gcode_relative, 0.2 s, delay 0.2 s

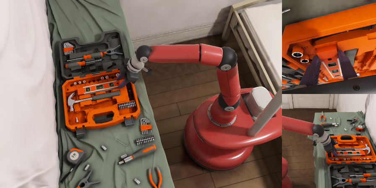R 613 -140 45, 55 -2 -83, 3 100 0, 37. Camera 660 609 1230, -9 -48 -87, -97 24 -3

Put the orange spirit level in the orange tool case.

G91 G1 X0.1 Y-0.2 Z-0.7 A0.0 B0.0 C0.0 S0.2
